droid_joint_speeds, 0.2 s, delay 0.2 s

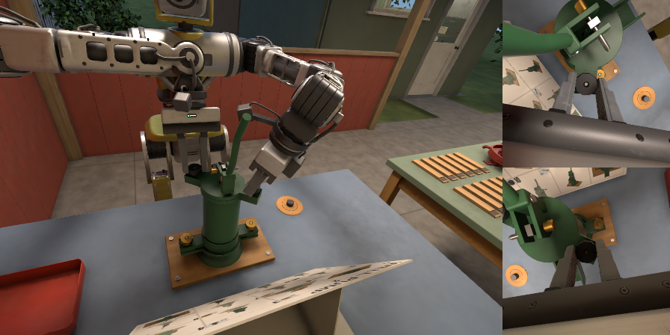R joints 104 27 -93 117 80 -89 94, 418 -58 253, 37 -3 -93, -7 -100 0, 27. L joints 90 14 -78 58 105 -101 -91, 506 43 253, -28 -25 -93, -67 74 0, 28. Torso joints 399. Base. Camera 846 -137 570, -73 36 -58, 37 92 11

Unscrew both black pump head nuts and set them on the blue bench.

[-0.21, 0.37, 0.19, -0.14, 0.48, 0.48, -2.49, 1.00, 0.05, 0.46, -0.13, 0.93, -0.38, 0.70, 2.34, 1.00, -0.003, 0.000, 0.000, 0.00]
